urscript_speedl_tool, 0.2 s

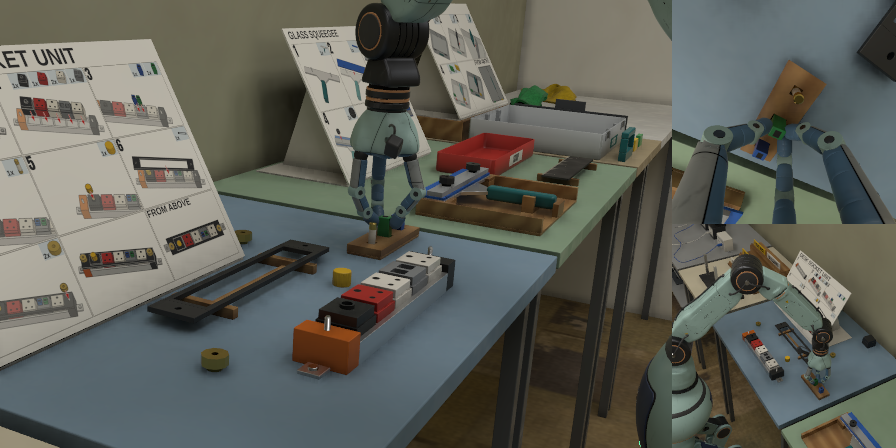R 78 306 1169, 0 100 0, -90 0 44, 11, tips 0 -23 146, 7 5 146, -7 5 146. Base. Camera 1145, 2 26 96, 100 -6 0

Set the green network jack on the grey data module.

speedl(in_tool([0.049, -0.025, -0.090, -0.31, -0.07, 0.00]), a=5)
rq_move(255)
set_thumb([0.000, 0.000, 0.000])
set_index([0.000, 0.000, 0.000])
set_middle([0.000, 0.000, 0.000])
set_base([0.000, 0.000, 0.00])
